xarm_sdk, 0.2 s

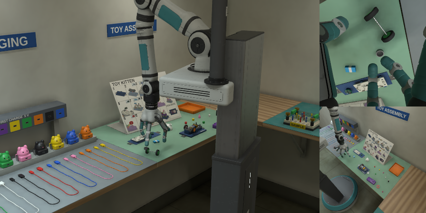R 347 -53 74, 0 0 -100, 100 -1 0, 59, tips 0 -68 147, 110 -36 132, 13 18 147, -13 18 147, -108 -35 133. Base. Camera -549 1533 811, 45 -84 -30, -88 -47 0
arm.set_servo_cartesian([347.1, -52.9, 74.0, -179.8, 0.3, 89.6])
arm.set_gripper_position(317)
arm.move_thumb(0.0, -67.8, 146.8)
arm.move_index(109.6, -35.8, 132.0)
arm.move_middle(13.0, 18.2, 146.7)
arm.move_ring(-12.9, 18.0, 146.7)
arm.move_little(-108.5, -34.5, 133.4)
base.move(0.0, 0.0, 0.0)

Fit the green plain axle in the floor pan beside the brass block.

arm.set_servo_cartesian([349.3, -19.5, 67.7, -179.9, 0.3, 91.2])
arm.set_gripper_position(316)
arm.move_thumb(0.0, -67.6, 146.8)
arm.move_index(110.1, -35.9, 132.4)
arm.move_middle(12.7, 18.0, 146.5)
arm.move_ring(-12.7, 17.8, 146.5)
arm.move_little(-110.4, -35.1, 132.3)
base.move(0.0, -0.1, 0.0)
